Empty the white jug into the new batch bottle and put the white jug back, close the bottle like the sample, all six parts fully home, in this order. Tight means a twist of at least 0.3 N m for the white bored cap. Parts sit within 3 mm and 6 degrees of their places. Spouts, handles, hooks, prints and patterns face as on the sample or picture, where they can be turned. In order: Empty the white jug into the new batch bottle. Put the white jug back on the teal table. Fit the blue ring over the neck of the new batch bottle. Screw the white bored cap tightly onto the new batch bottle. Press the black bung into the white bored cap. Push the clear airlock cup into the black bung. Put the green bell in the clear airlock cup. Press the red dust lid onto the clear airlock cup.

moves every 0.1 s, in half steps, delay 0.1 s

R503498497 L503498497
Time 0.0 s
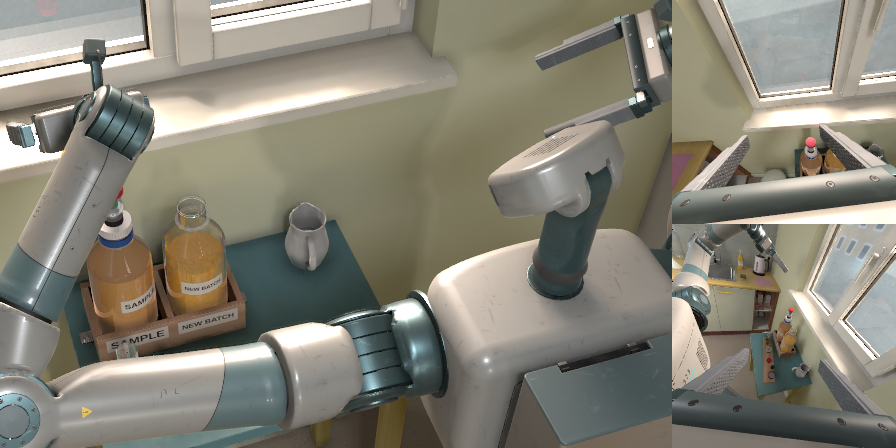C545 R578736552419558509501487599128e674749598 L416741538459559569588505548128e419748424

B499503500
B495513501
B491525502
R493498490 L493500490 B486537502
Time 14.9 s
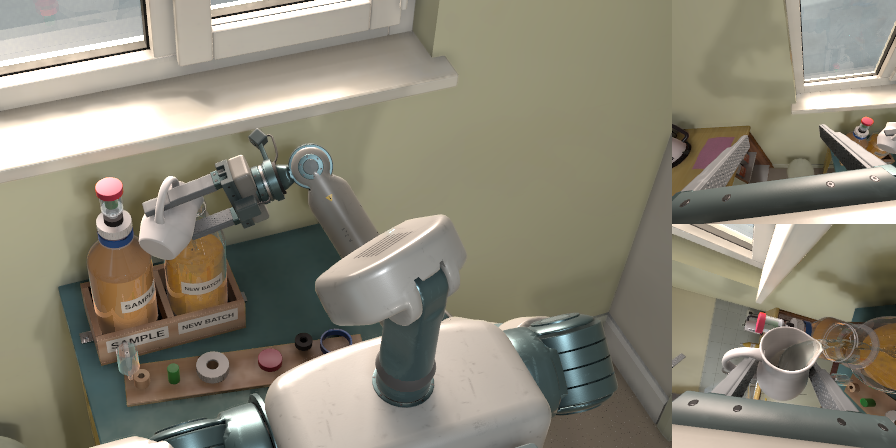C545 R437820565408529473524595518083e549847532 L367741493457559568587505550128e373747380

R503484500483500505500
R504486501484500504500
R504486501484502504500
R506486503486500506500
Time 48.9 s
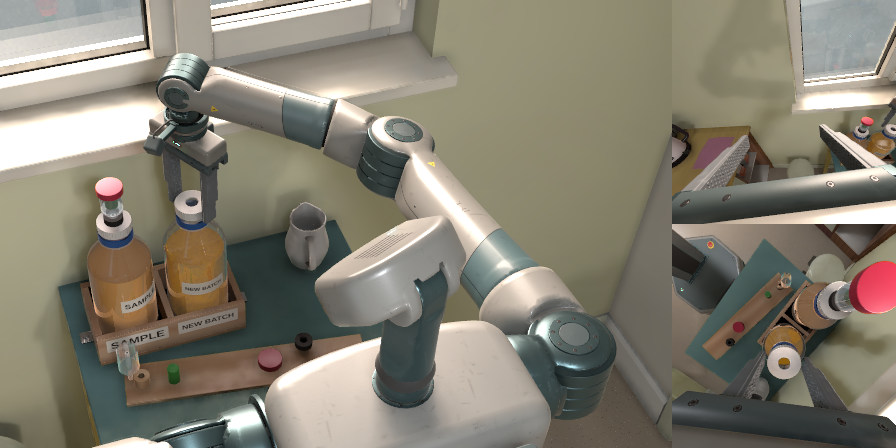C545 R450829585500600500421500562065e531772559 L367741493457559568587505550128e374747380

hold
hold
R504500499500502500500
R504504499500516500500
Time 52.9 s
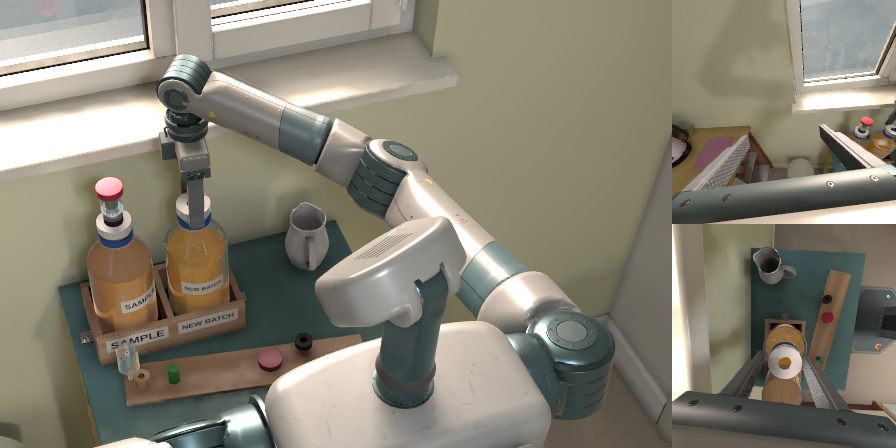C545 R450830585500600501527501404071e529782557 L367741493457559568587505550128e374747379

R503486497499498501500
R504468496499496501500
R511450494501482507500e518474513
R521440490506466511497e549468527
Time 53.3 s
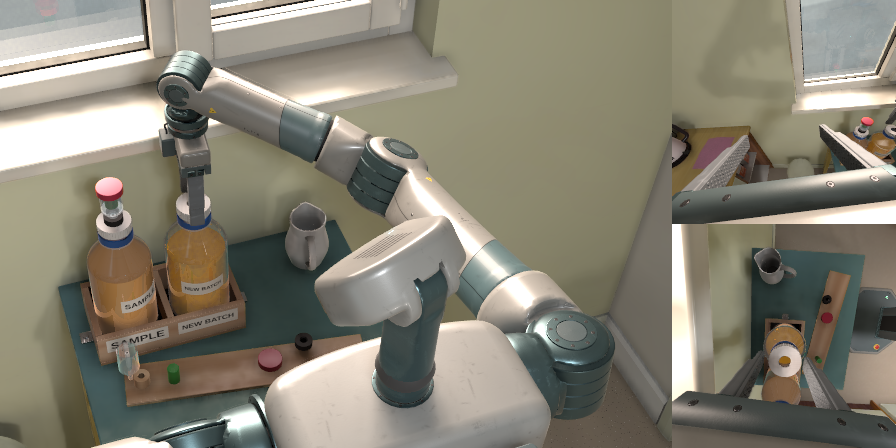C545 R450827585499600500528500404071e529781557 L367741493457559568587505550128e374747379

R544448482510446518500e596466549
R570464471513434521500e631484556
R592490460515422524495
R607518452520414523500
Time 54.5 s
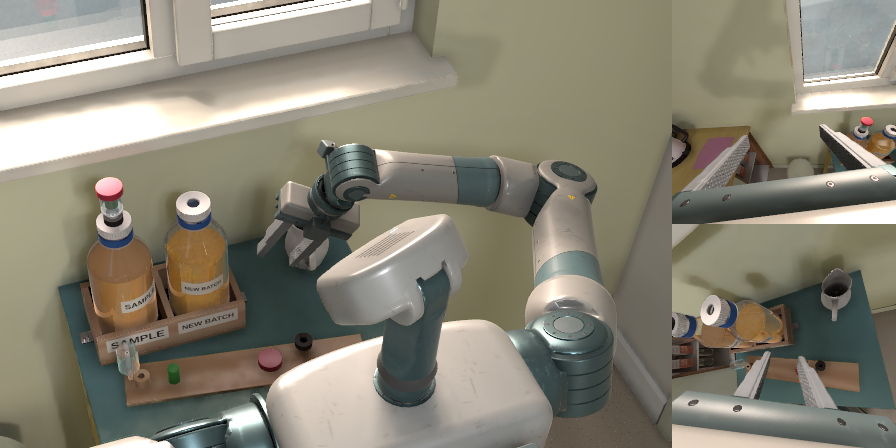C545 R488842569455588518589543514049e598798566 L367741493457559568587505550128e373748380

R561610471564422510500
R553610474565426509500
R543606478565434506497
R534598481561442505500
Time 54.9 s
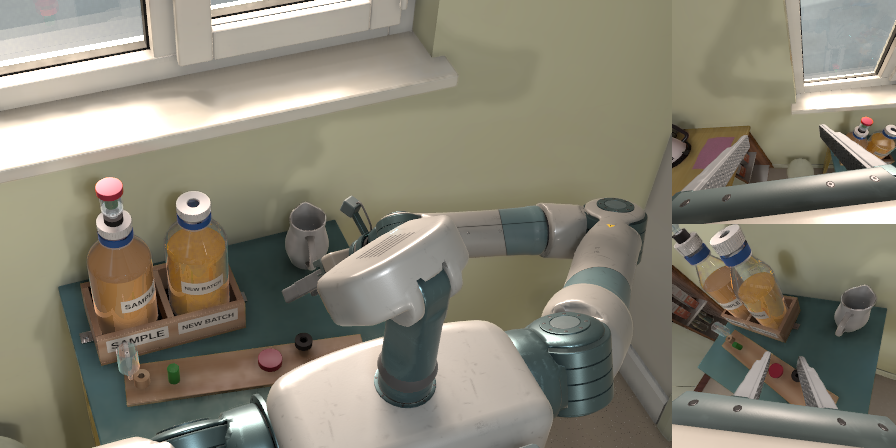C545 R497860565441577525569533564047e620808557 L367741493457559568587505550128e373748380

R524586487554452503500e550540454
R514572492545462503500e534538461
R507556496535472502500e520538466
R501542496528480500500e512540472
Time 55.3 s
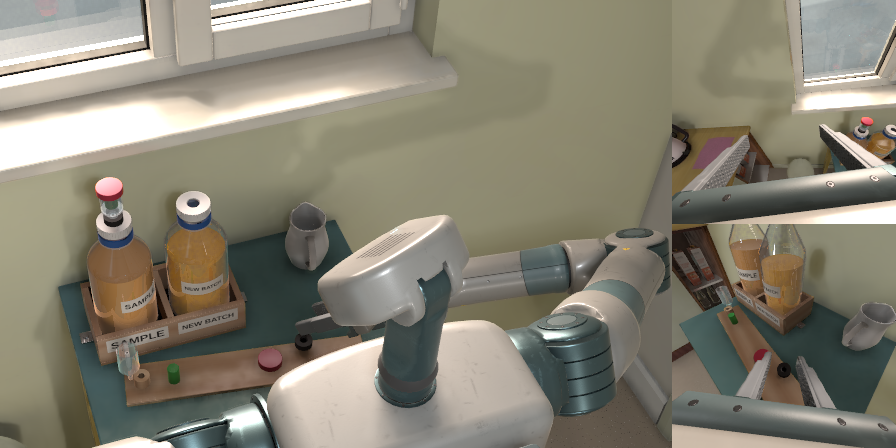C545 R501875563432568529548510587046e630815549 L367741493457559568587505550128e373748380

R500528500520488500500e504530479
Re502520487
hold
R501500499500498500500
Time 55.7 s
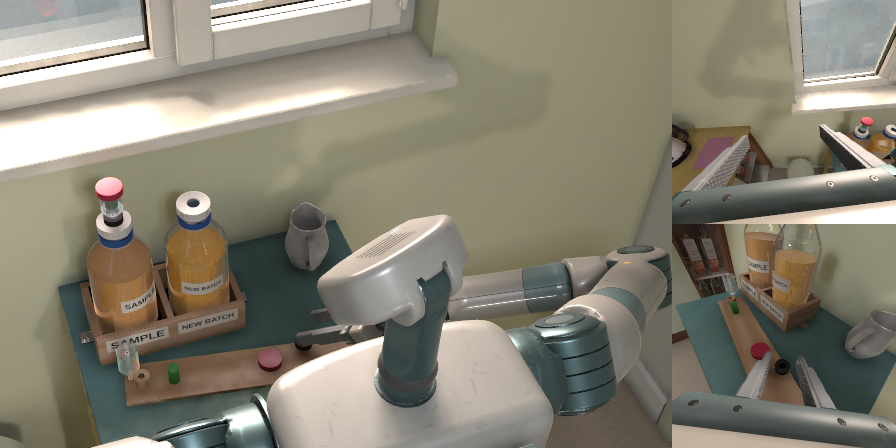C545 R501879563430564531542501591046e631820545 L367741493457559568587505550128e373748380

hold
hold
hold
hold
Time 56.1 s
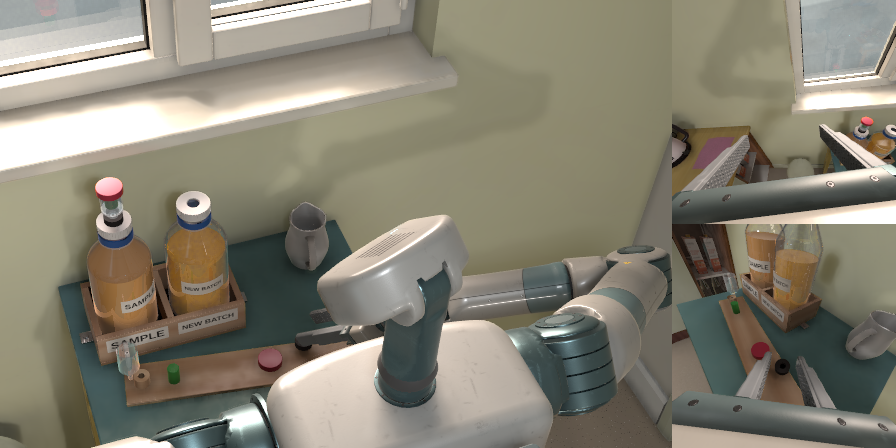C545 R500879563430564531541501591046e631820545 L367741493457559568587505550128e373748380

R496512501e494520491
R491524506503500500500e490538482
R486534506e486550474
R486538506e483552472
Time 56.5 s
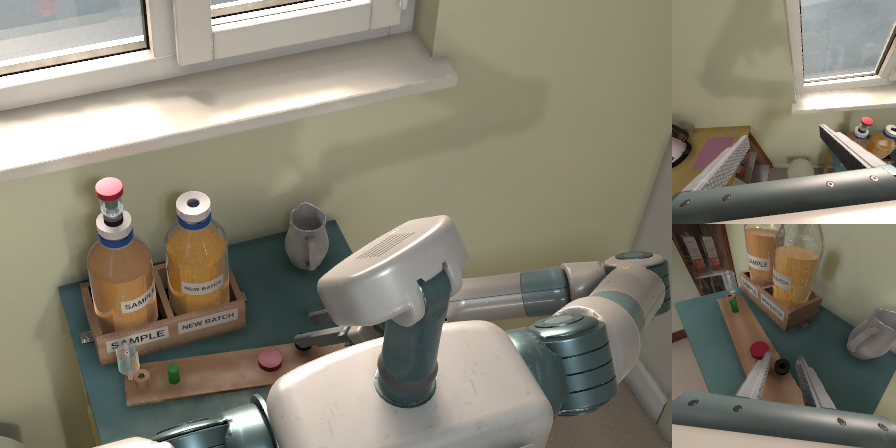C545 R499882563430564531541501591046e631823544 L367741493457559568587505550128e373748380

R489536506e485546473
R491530503e489538477
R496520501
hold
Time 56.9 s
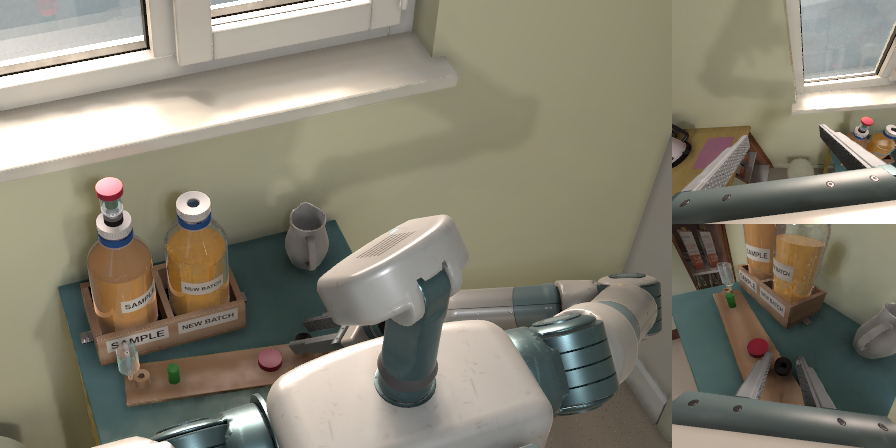C545 R497888564430564531541500591046e628830539 L367741493457559568587505550128e373748380

hold
hold
hold
R501498499500502500474
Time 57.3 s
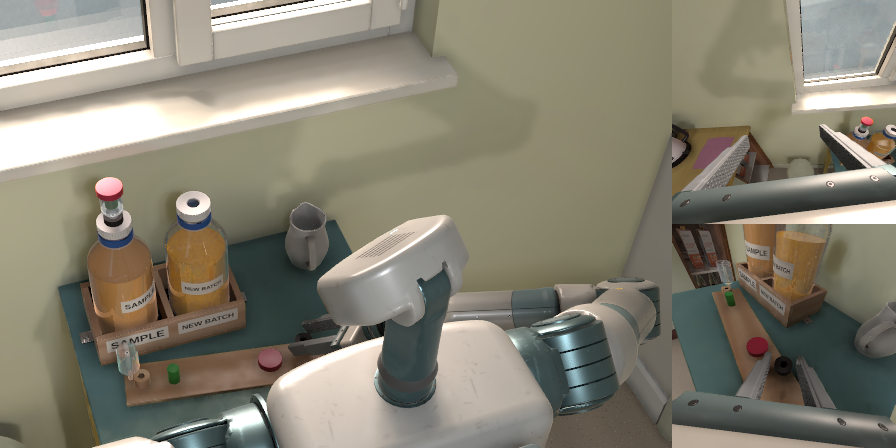C545 R497889564430564531541500591046e628832538 L367741493457559568587505550128e373748380

hold
R501498499500500500500
hold
hold
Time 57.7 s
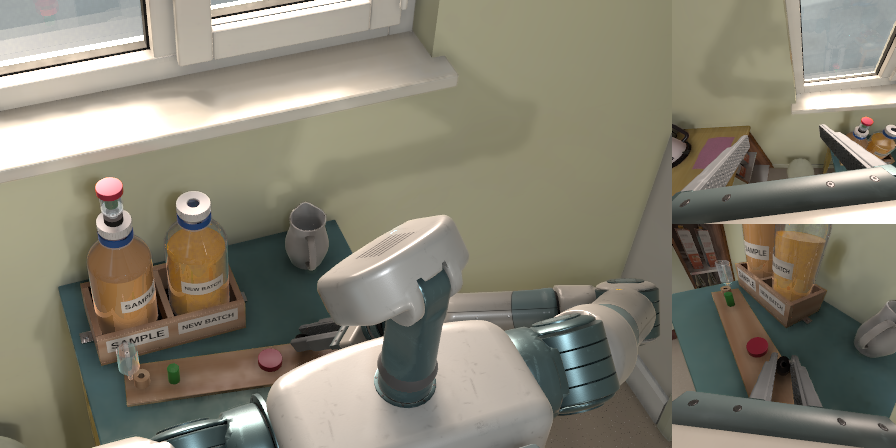C545 R497889564430564532541500591023e628832538 L367741493457559568587505550128e373748380

hold
R501478499500500500495
R499456501
R489422506
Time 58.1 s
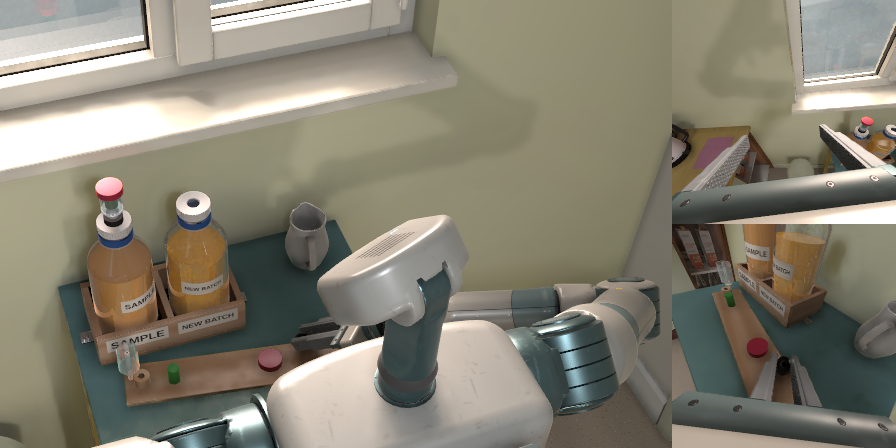C545 R497887564430564531541500591023e628832538 L367741493457559568587505550128e373748380

R477398511e480458542
R463380517e464450555
R455372519e454444562
R447370524e443444562
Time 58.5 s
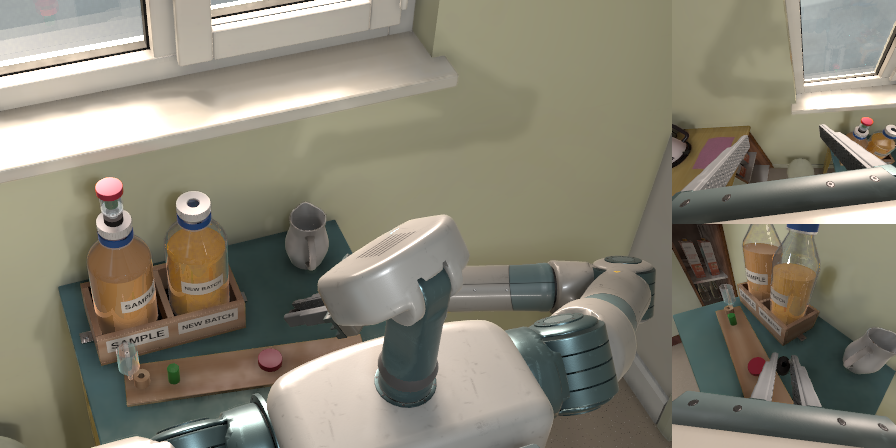C545 R493871566430564532541500591023e626826544 L367741493457559568587505550128e373748380

R445370526e437442562
R439372526e427440560
R436374526e423438559
R432376528e419436554
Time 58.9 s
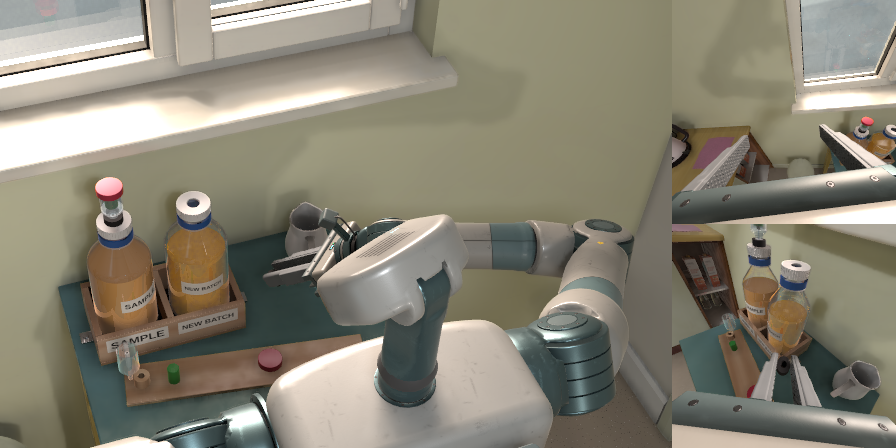C545 R483850571430565531541500591023e616817554 L367741493457559568587505550128e373748380

R429378530e415434550
R426382533e412432544
R423386533e408432540
R418390536e405434534
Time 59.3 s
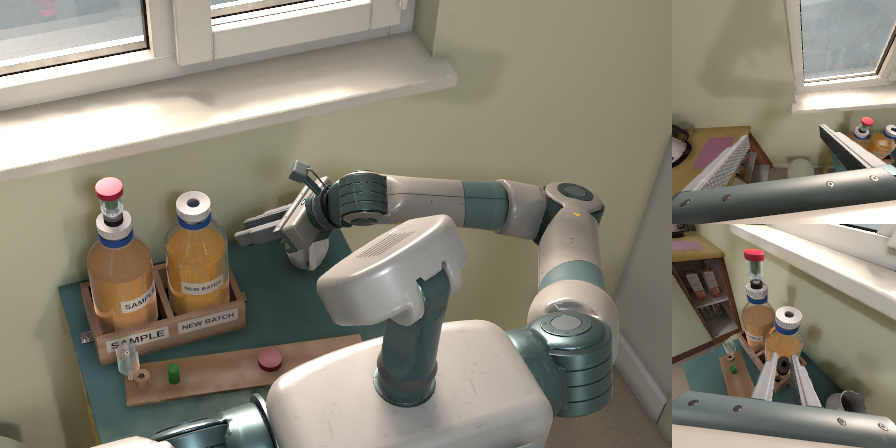C545 R471830576430565531541500591023e602806563 L367741493457559568587505550128e373748380

R412402536e401440527
R411432537e402456517
R416464535e414474509
R436496526
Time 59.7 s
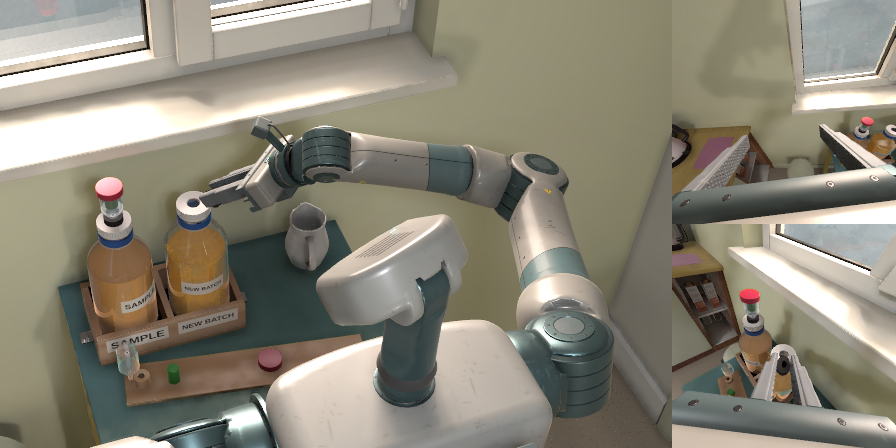C545 R456816582431565531541500591023e586796568 L367741493457559568587505550128e373747380

R459514518 L504498499
R480516508
R493510504
hold
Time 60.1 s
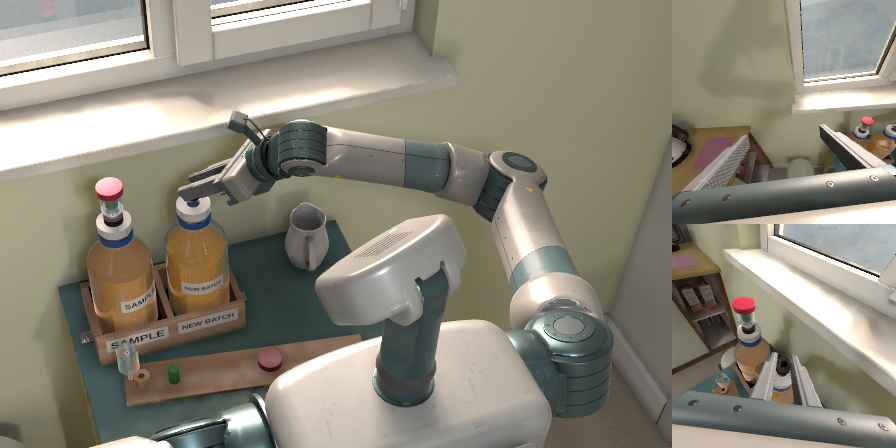C545 R449818586430565531541500591024e578795568 L367741493457559568587505550128e373747380

hold
R501498499500500500490
R503498497500500500490
R504498499500500500490
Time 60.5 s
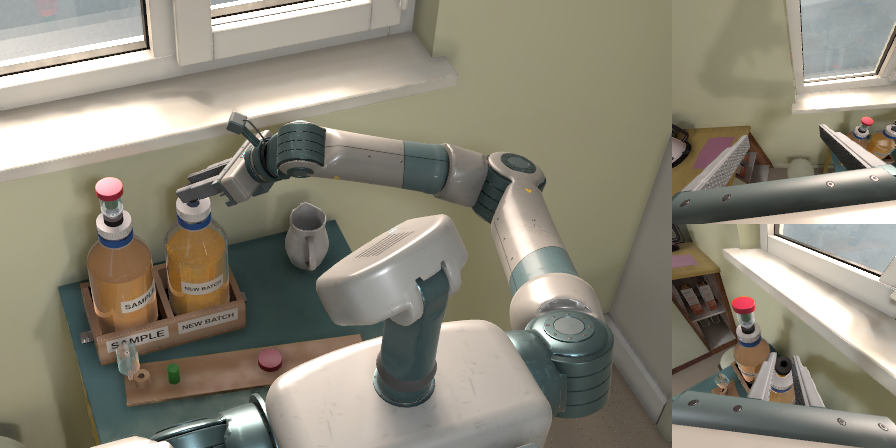C545 R448818586430565531541500591028e578796568 L367741493457559568587505550128e373748380

hold
hold
hold
hold
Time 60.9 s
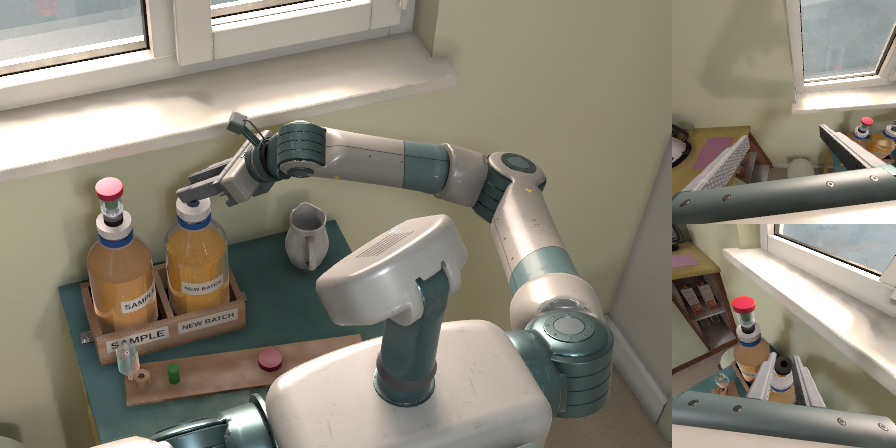C545 R448818586430565531541500591029e578796568 L367741493457559568587505550128e373748380

hold
R503500497
R504504499
R504514499
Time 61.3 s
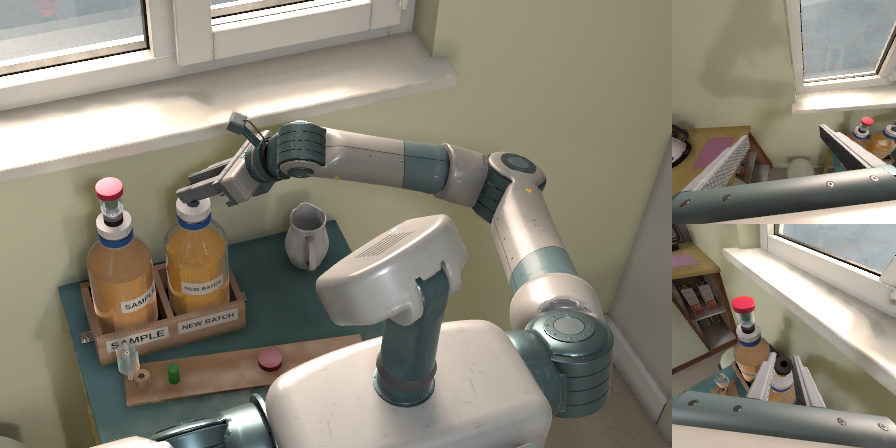C545 R448818586430565531541500591030e578796568 L367741493457559568587505550128e373748380

R504522499
R504526499
R503528497
R503530497
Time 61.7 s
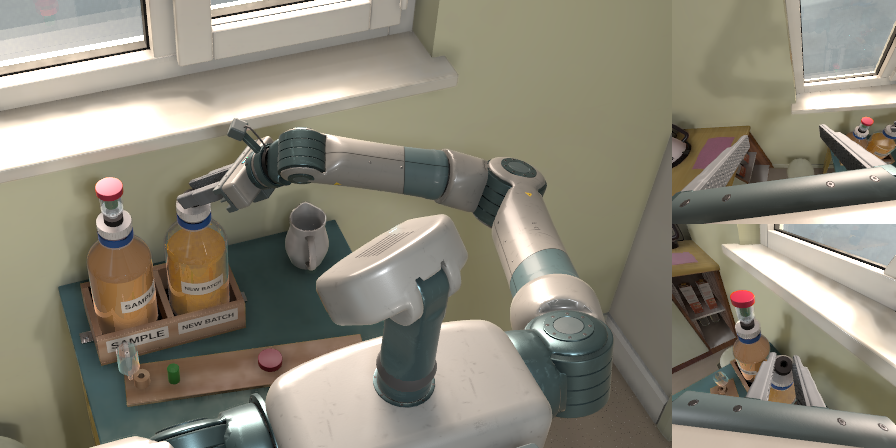C545 R449822586430565531541500591030e578798568 L367741493457559568587505550128e373748380

R503530497
R503532497
hold
hold
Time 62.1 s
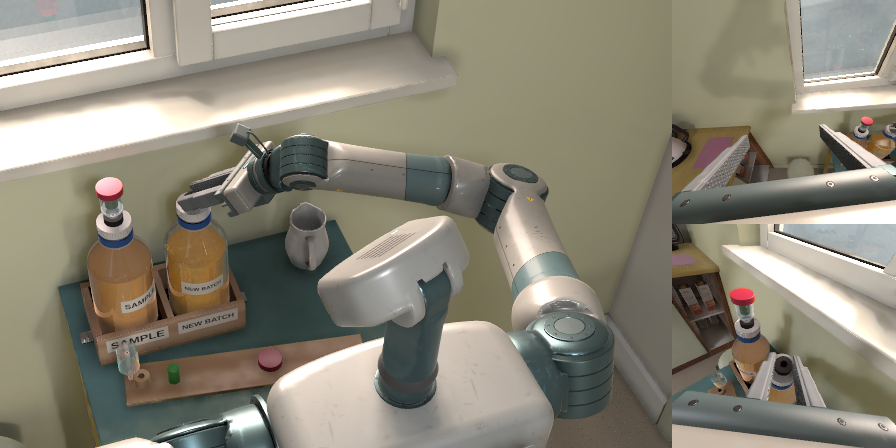C545 R449823586429563532541500591030e579800567 L367741493457559568587505550128e373748380

hold
hold
R503514497
R503502497
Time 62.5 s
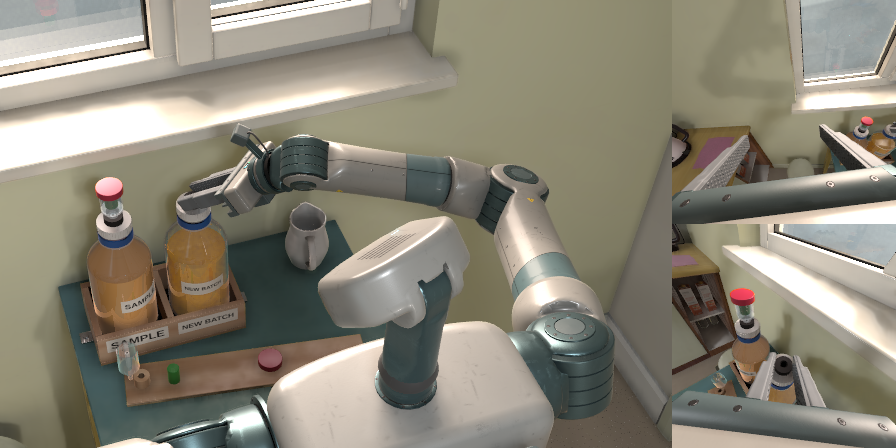C545 R449823586429562532541500591030e579801567 L367741493457559568587505550128e373748380

R503498497
R503498497499500496516
R503498497499500499500
hold
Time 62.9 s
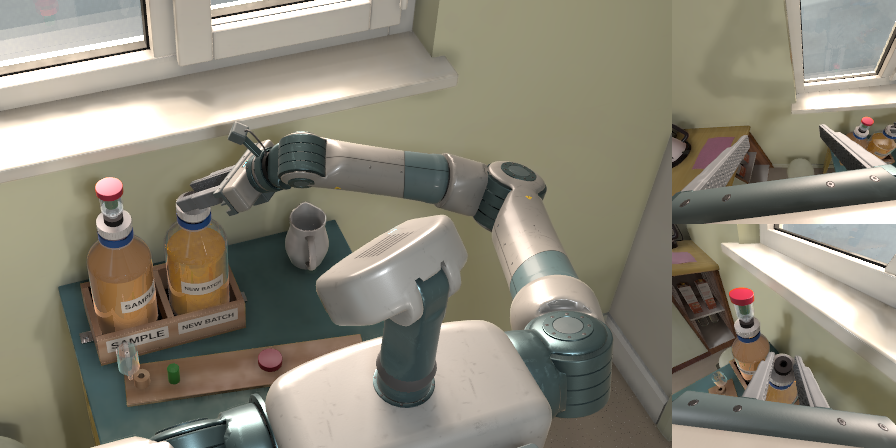C545 R449823586430564532541500591045e579800567 L367741493457559568587505550128e373747380

hold
R504494499
R510480496
R513462487500498500500
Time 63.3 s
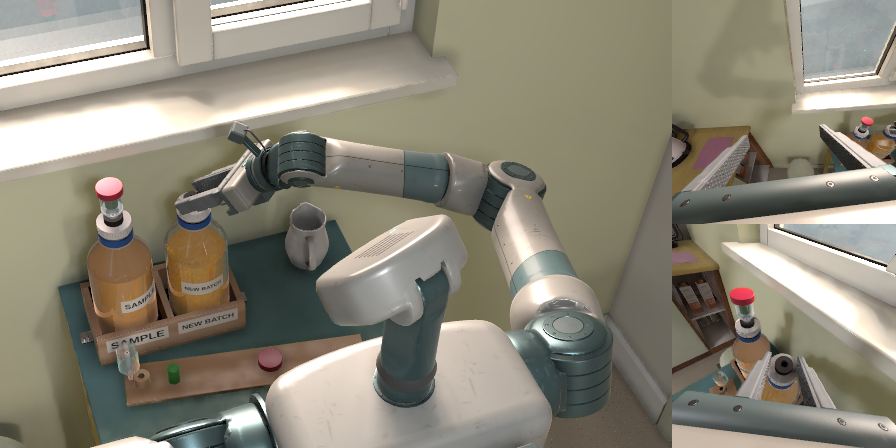C545 R449823586430564531541500591046e578800567 L367741493457559568587505550128e373748380

R516452456501492501500e507472507
R511454422501488501500e507474507
R498484392501482501500e494500500
R483522380500480503500e480528491
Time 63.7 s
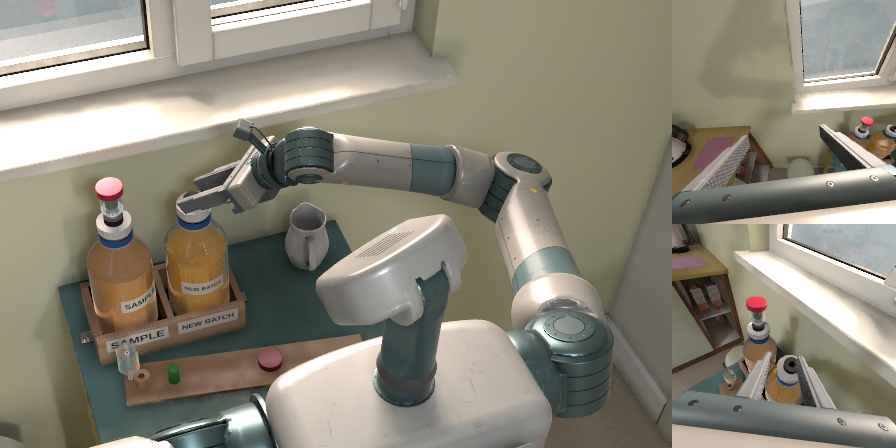C545 R450816578429564529537500593046e580796568 L367741493457559568587505550128e373748380

R469560379500480503500
R460584391500480503500
R456600403500480503500
R451610416500480503500
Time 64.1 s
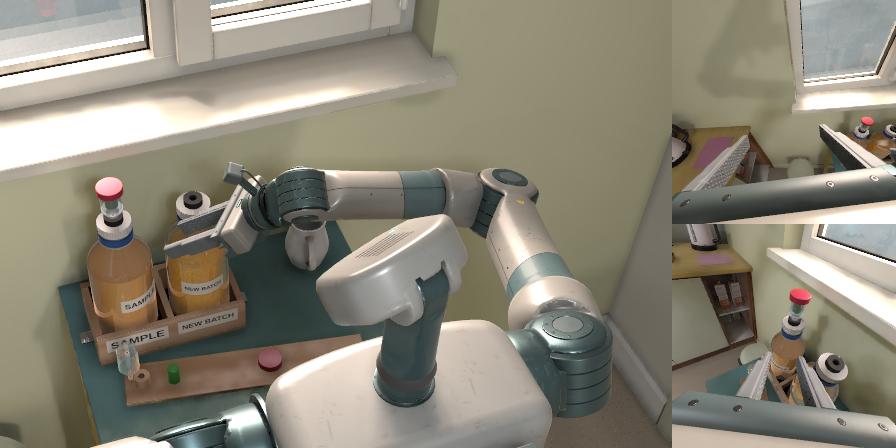C545 R445826559425563521527500596046e576802566 L367741493457559568587505550128e373748380

R450616429500480503500e469576466
R448622439500478503500e469570466
R448626450500478503500e472564466
R449624460501480504500e472560466
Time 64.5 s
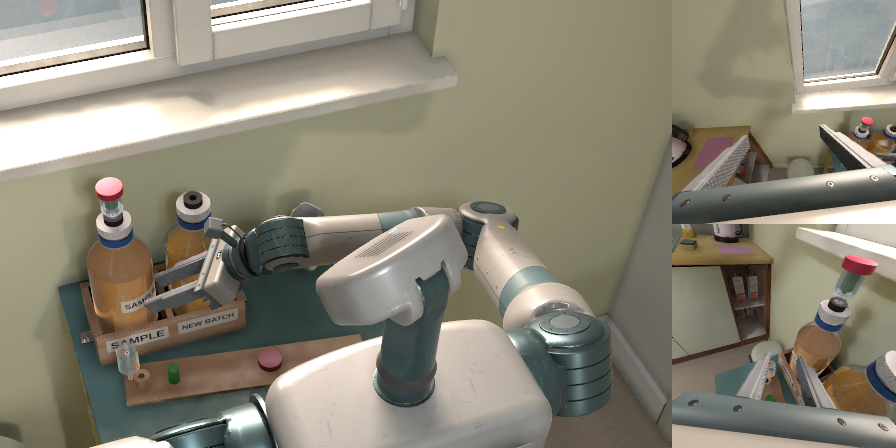C545 R436845548422562512515500599046e570815561 L367741493457559568587505550128e373747380

R455616471501482504500
R462602478501484504500
R470580487500488503500
R477558491500492503500
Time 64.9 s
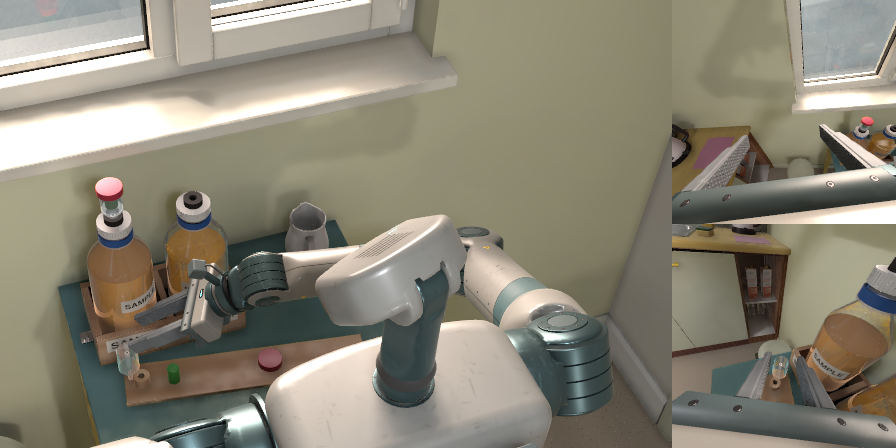C545 R428864543420560504505500600046e566824555 L367741493457559568587505550128e373747380

R489534494
R496516499500498500500
hold
hold
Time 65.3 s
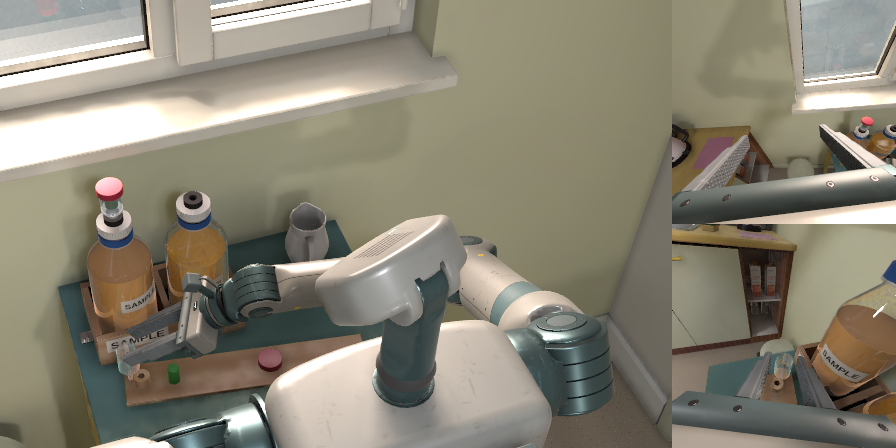C545 R426871542420560502502500600046e564827553 L367741493457559568587505550128e373747380

hold
R497510500
R490524501
R486536500
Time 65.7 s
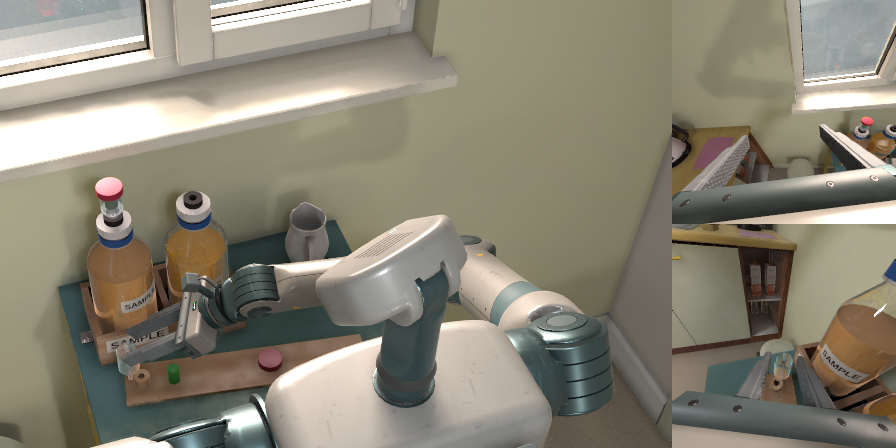C545 R425871543420560502502500600046e564827553 L367741493457559568587505550128e373747380

R483540500e477510488
R486538500
R489532500
hold
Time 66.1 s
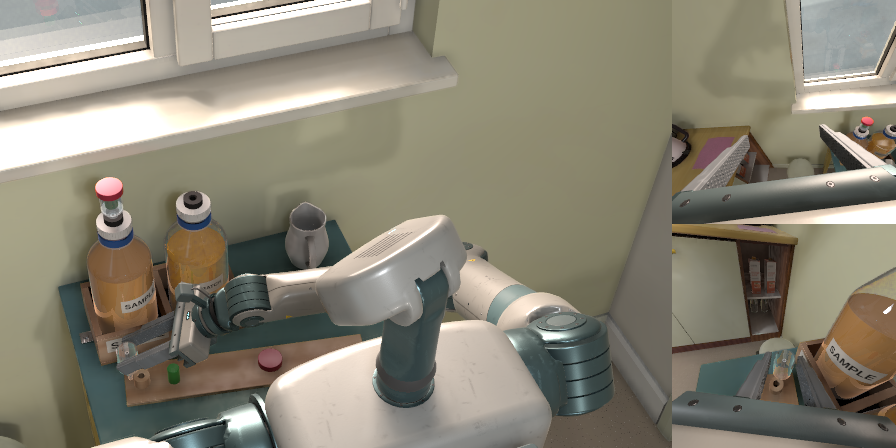C545 R422878543420560502502500600046e561829551 L367741493457559568587505550128e373747380

R499508499
hold
hold
R503498500500500500482
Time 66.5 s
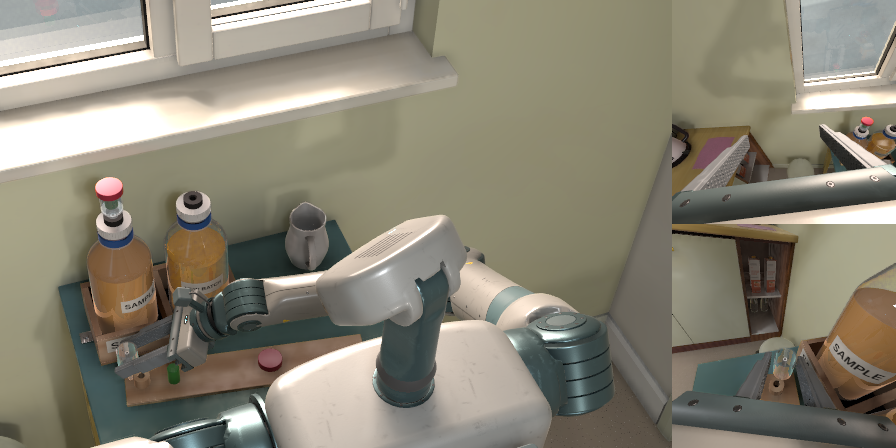C545 R422880543420560502502500600046e560830550 L367741493457559568587505550128e373747380

hold
hold
hold
hold
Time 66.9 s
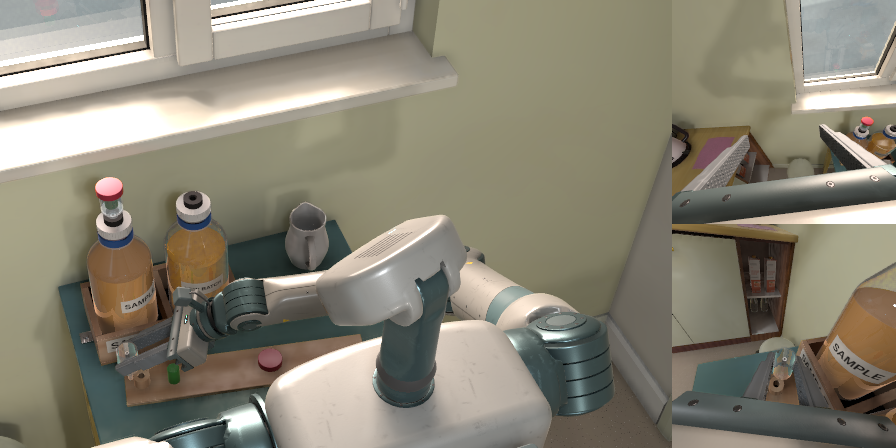C545 R422880543420560501502500600035e560830550 L367741493457559568587505550128e373747380

hold
R501480499500500500490
R503458500
R504430501
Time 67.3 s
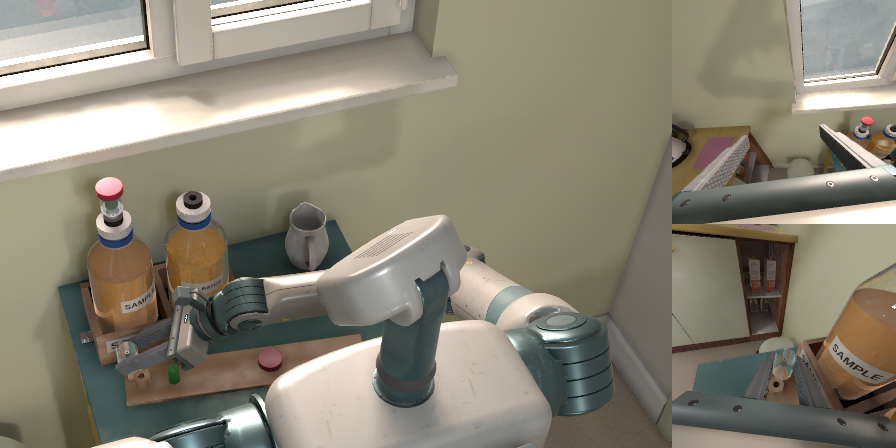C545 R422879543420560502502500600035e560830550 L367741493457559568587505550128e373747380

R510410504500502500500
R520388511500504500500e512446535
R531374520500504500500e521434541
R542368532500506500500e531426546
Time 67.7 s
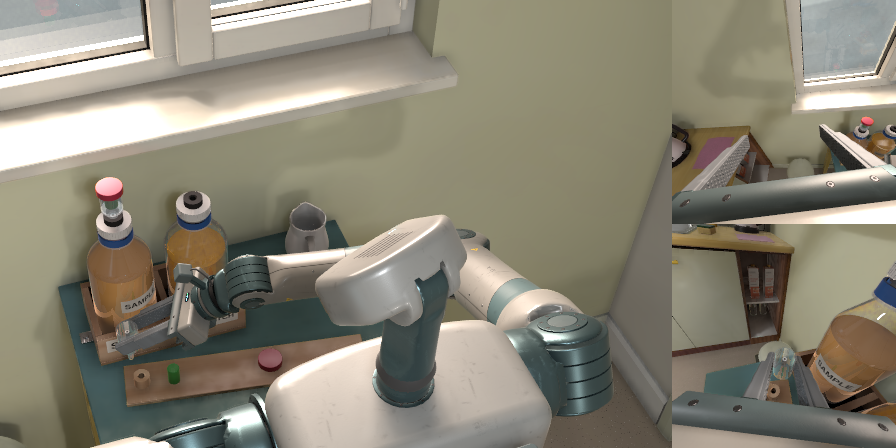C545 R423864544420560503503500600035e561825554 L367741493457559568587505550128e373747380

R548368540500506500500e536422546
R549370547500506500500e538418544
R549370556500506500500e541414541
R549374561500506500500e542414537
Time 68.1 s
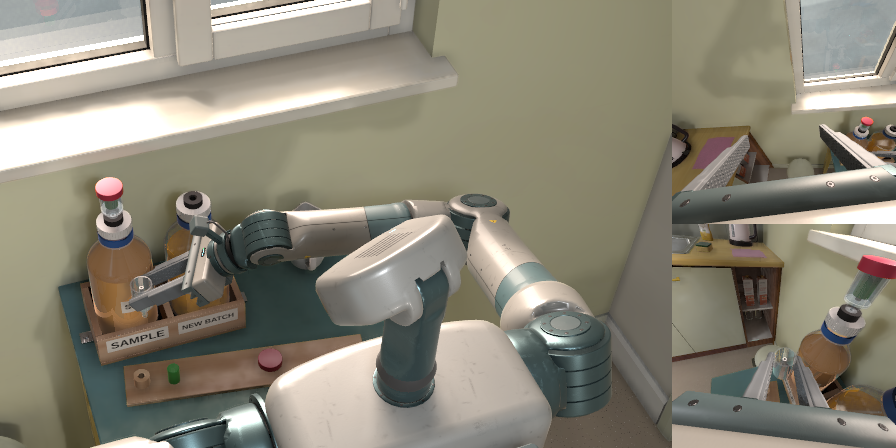C545 R431843551420560506507500600035e567812562 L367741493457559568587505550128e373747380

R547376566500506500500e541412533
R546380573
R546382578500506500500
R544388585500506500500
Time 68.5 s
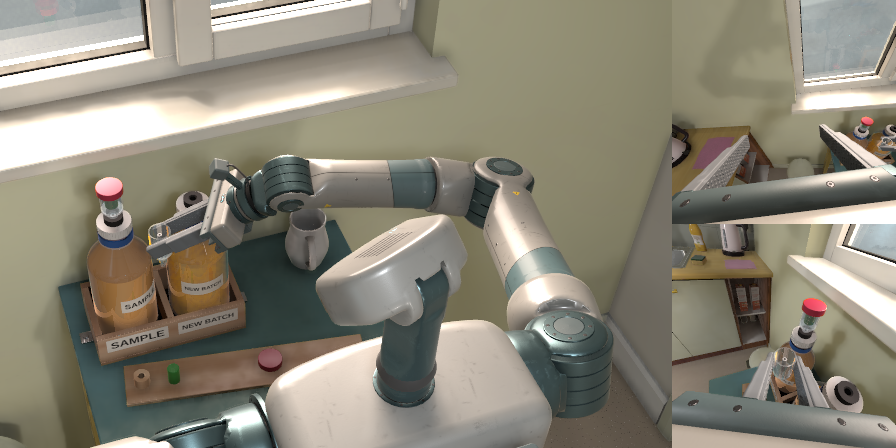C545 R438823563421560508510500599035e574798567 L367741493457559568587505550128e373747380

R543398590500506500500
R542418594501506501500
R537444587
R530476571501504501500
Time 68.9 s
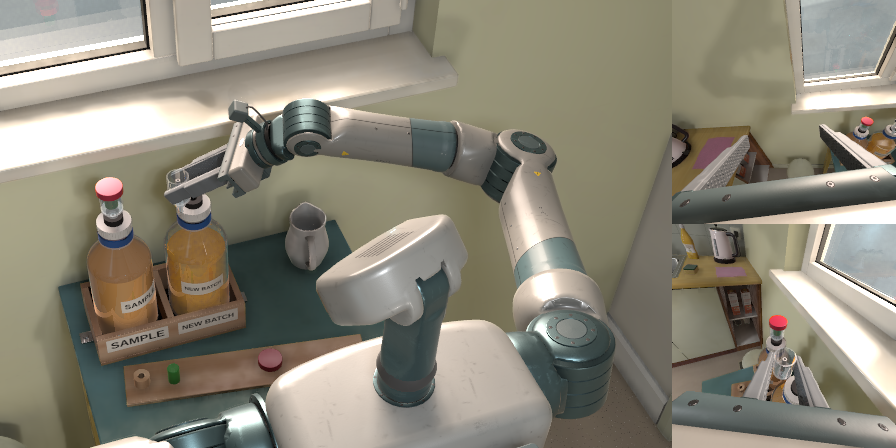C545 R445807577421561511513500599035e580786570 L367741493457559568587505550128e373748380

R521500550
R514510528
R508508511500502500500
R506502503
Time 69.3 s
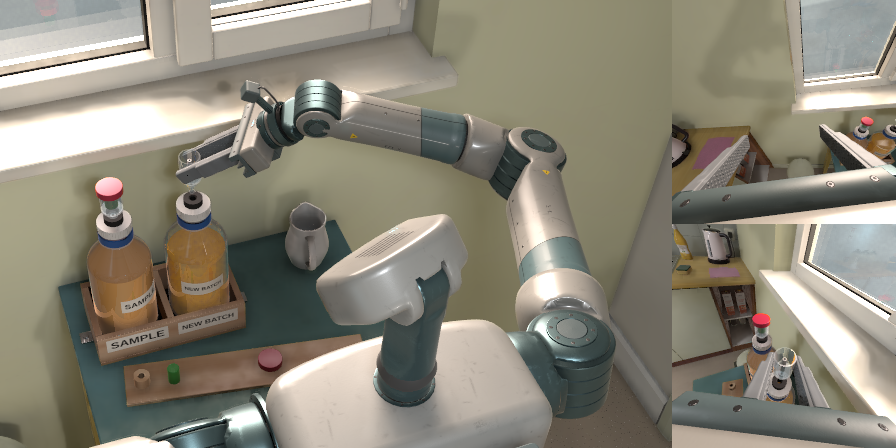C545 R448806586421560512515500599035e584785570 L367741493457559568587505550128e373748380

hold
hold
hold
hold
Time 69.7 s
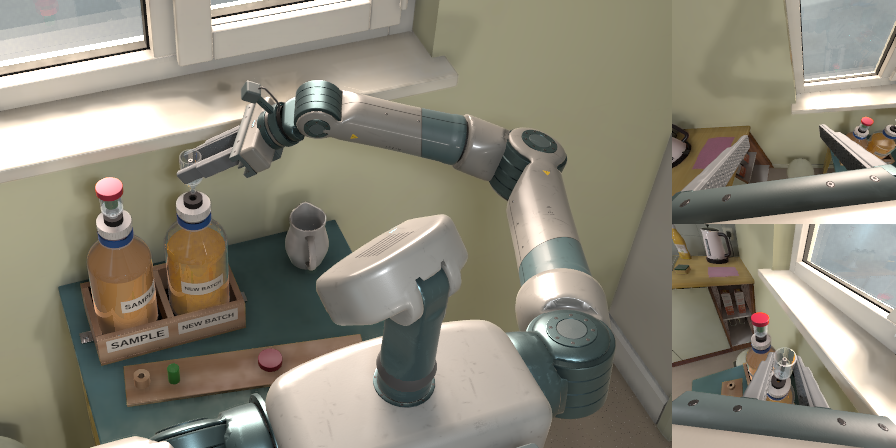C545 R448807586421560512515500599035e584785570 L367741493457559568587505550128e373748380

R504500496
R504504493
R504514493
R503522494
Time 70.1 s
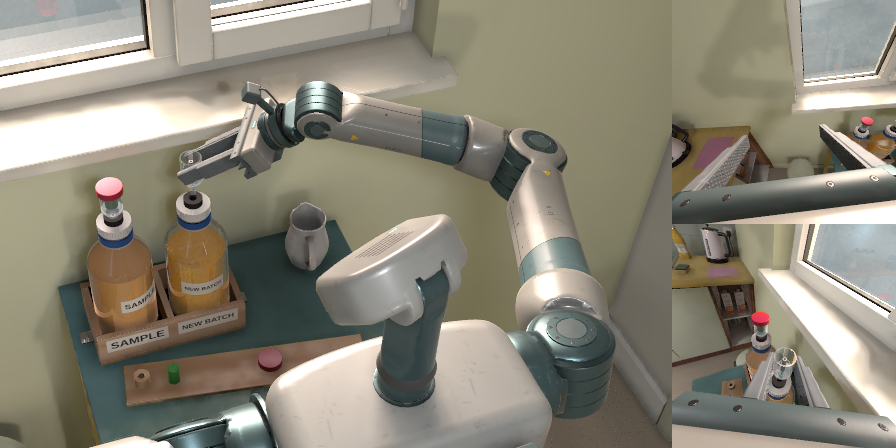C545 R448807586421560512515500599035e584785570 L367741493457559568587505550128e373748380

R503526497e501510499
R503528497
R504528499
R504530499
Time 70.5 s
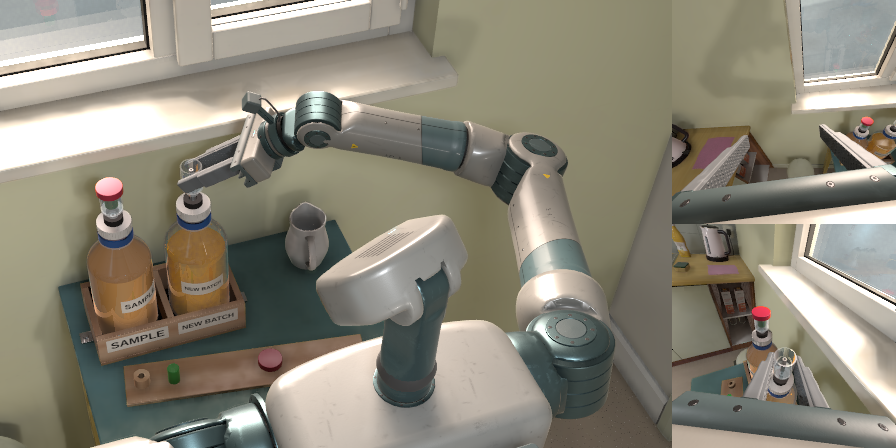C545 R448812585421560512515500599035e585787570 L367741493457559568587505550128e373748380

R503530497
R504530499
R501532499
hold
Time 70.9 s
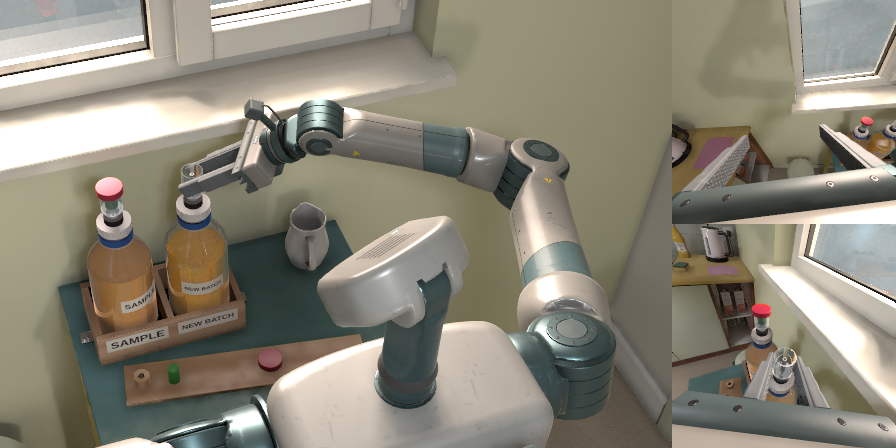C545 R448813585420558513515499599035e586790570 L367741493457559568587505550128e373748380

hold
hold
hold
hold
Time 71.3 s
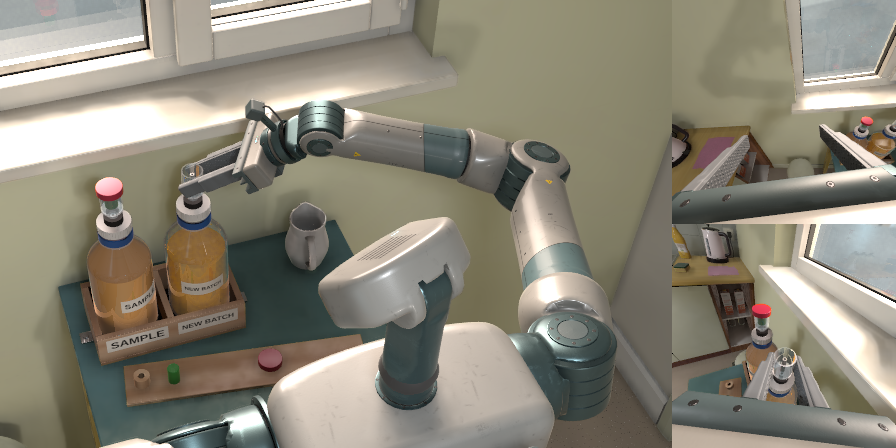C545 R448814585420558513515499599035e586790569 L367741493457559568587505550128e373748380

R503540500
R503548500
R503554500
R501560499
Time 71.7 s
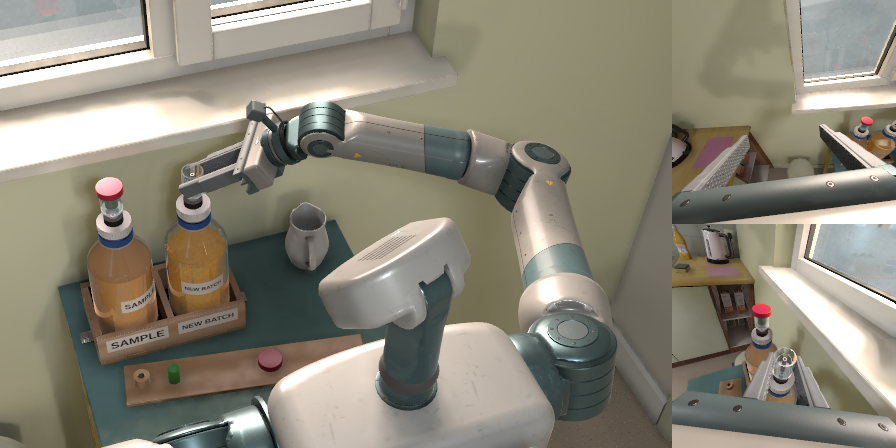C545 R448814585419557513515499599035e586791569 L367741493457559568587505550128e373747380

R500562500
hold
hold
hold
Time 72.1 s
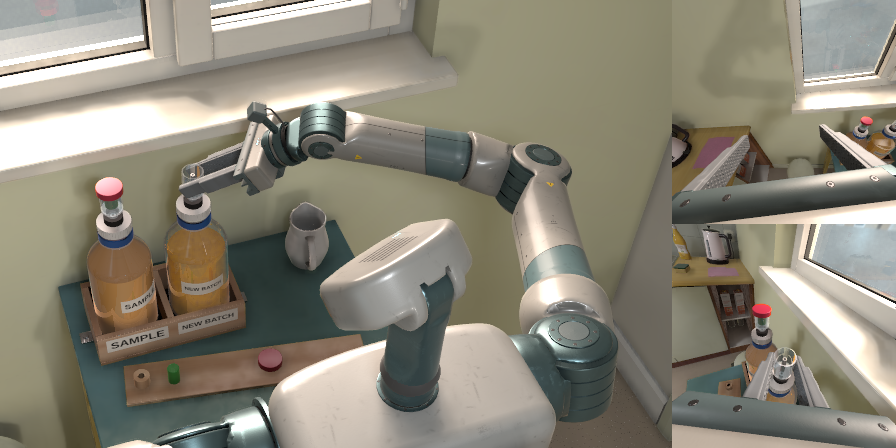C545 R449814585419557513515499599035e586791569 L367741492457559568587505550128e373748380

hold
R500532500
R500506500
R500500500
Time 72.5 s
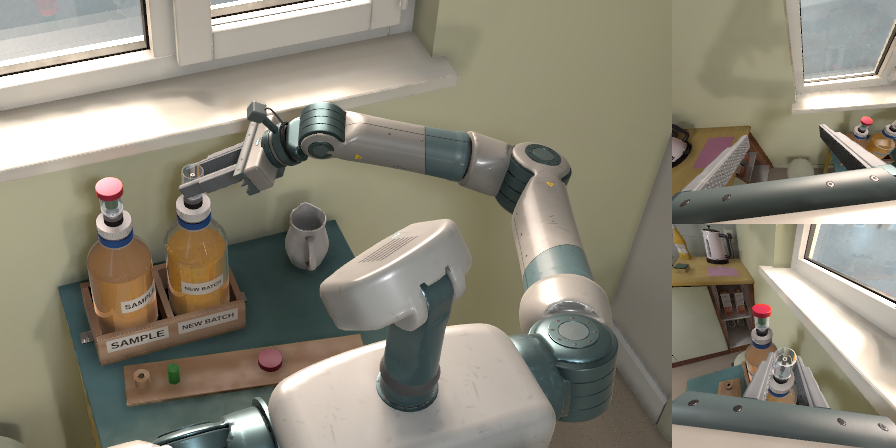C545 R448814585419558513515499599034e586791569 L367741492457559568587505550128e373748380

R501500499497500494516
hold
R503496497
hold
